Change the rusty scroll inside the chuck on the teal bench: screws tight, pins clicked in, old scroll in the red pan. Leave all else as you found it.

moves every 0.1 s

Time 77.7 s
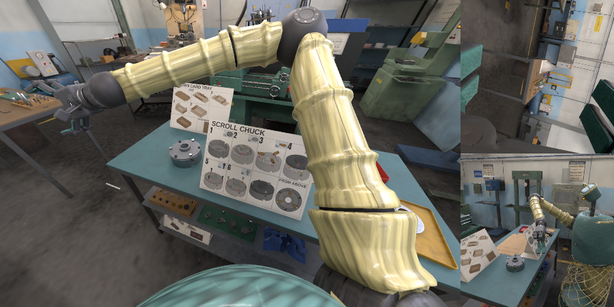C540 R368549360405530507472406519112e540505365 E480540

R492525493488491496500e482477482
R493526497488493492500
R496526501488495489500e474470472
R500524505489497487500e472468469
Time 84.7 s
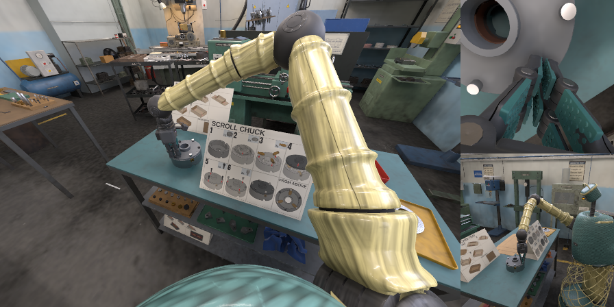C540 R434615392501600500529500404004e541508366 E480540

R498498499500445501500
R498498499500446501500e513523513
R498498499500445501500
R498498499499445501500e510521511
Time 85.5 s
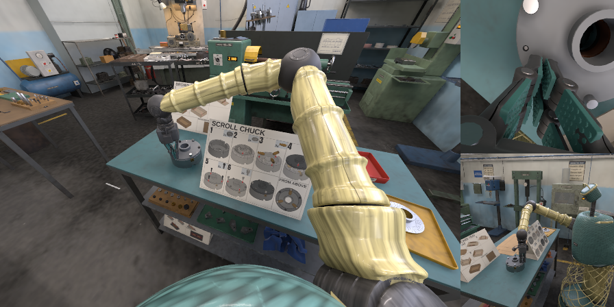C540 R435615392500600501594499535004e549525375 E480540

R498498500500453500500
R498498500500465500513
R498498500500494501500e502505502
R498498500500522501500
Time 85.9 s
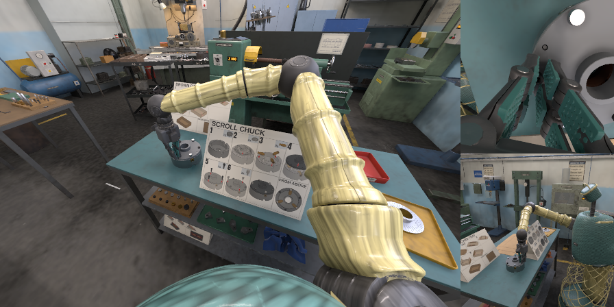C540 R434615392500600501569499572018e550529377 E480540

R499501499499541500500
R500500499499550500500e495485494
R500499499500553500500
R500500499500555500500e494483492
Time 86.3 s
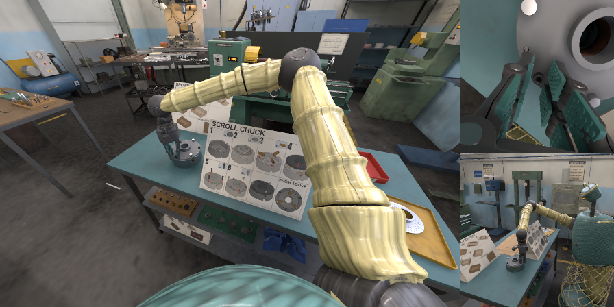C540 R434615392500600500599500511019e548523375 E480540

R500499499500554500500
R500500500500554500500e493482491
R500499500500554500500
R500500500500555500500e490480489
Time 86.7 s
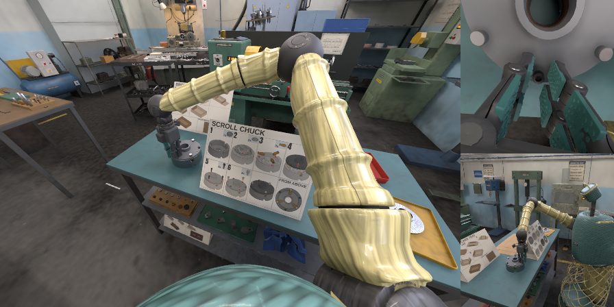C540 R434615392500600500577500436019e545515370 E480540

R500499499500555500500
R500499499500555500500e488478486
R500499500500556500500
R500500500500556500500e484478484
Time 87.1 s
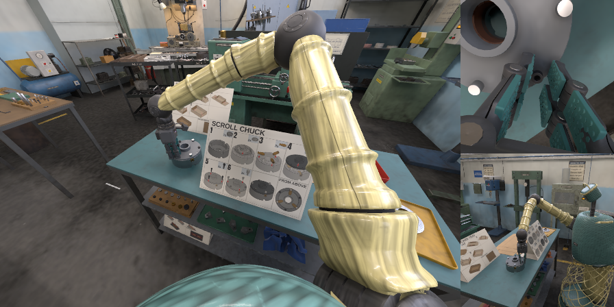C540 R434615392500600500505500400019e539505364 E480540

R499500500500557500500
R500500499500558500500e480477481
R500499500500559500500
R500499500499560500500
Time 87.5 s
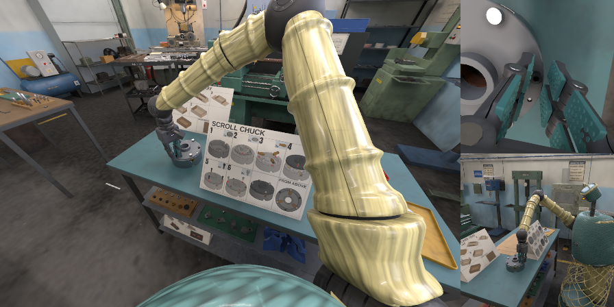C540 R434615392500600501435500424019e531495356 E480540

R500499500500559500500e475479475
R500500500500559500500
R500500499500560500500
R500499500500559500500e468482471
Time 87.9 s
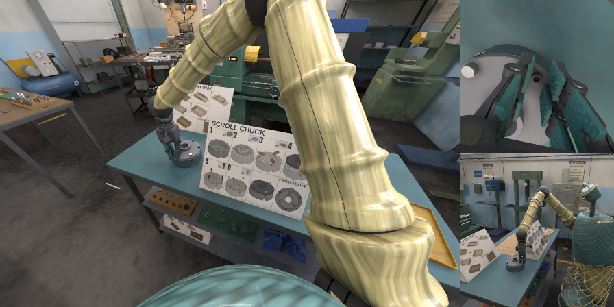C540 R434615392500600500401500515019e518486344 E480540

R500499500500559500500
R500500500500559500500e467488471
R500500500500557499500
R500499500500549499500
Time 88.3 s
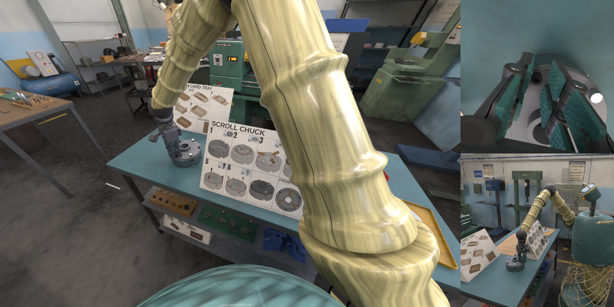C540 R434615392500600500440500580019e504481331 E480540

R500500500500538500500e479496481
R500500500500521500500
R501500500500507500500
hold
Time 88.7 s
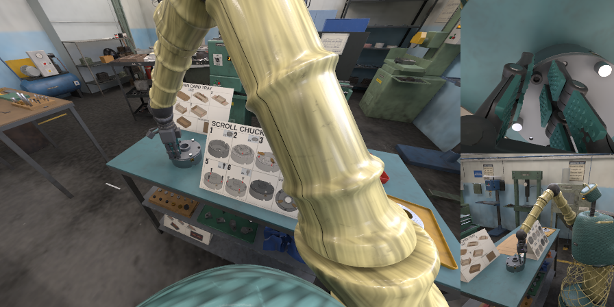C540 R434615392500600500483500598019e498480326 E480540

hold
hold
R500500500500485500488
R500500500500468500500
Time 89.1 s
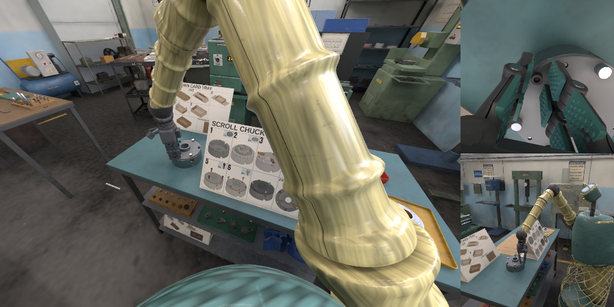C540 R434615392500600500474500597018e500480327 E480540

R500500500500454500500e529505525
R499500500500445500500
R499499500500441500500e537512532
R499499499499441501500
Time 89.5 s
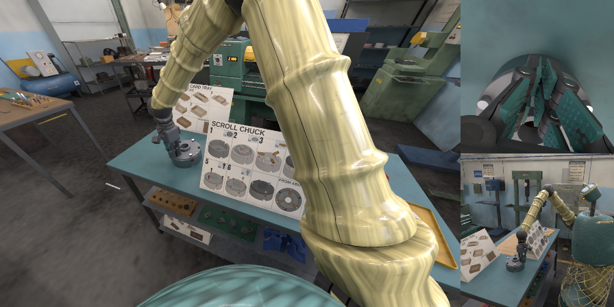C540 R434615392501600501420500561006e512483338 E480540

R499499499499440501500
R499499499499439501500e533520531
R499499499500440501500
R499499499500440501500e530524529
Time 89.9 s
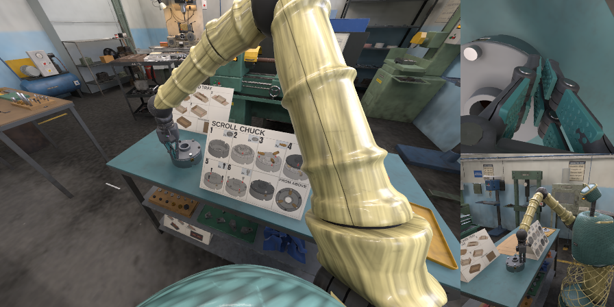C540 R434614392501600501403501477006e526490350 E480540

R499499499500439500500
R498500499499441500500e525527526
R498500499499442500500
R498500499499442501500e521527521
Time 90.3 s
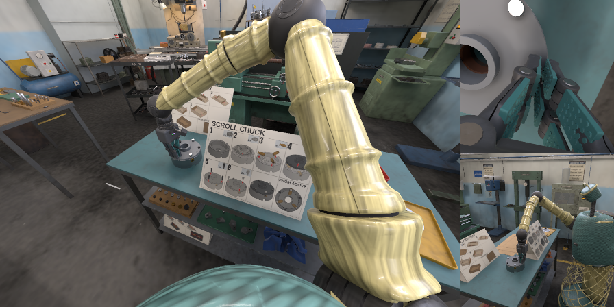C540 R434615392501600501457501410006e536501361 E480540

R498500499499443501500
R498500499500443501500e517526518
R498500499500444501500
R498500499500445501500e513523514
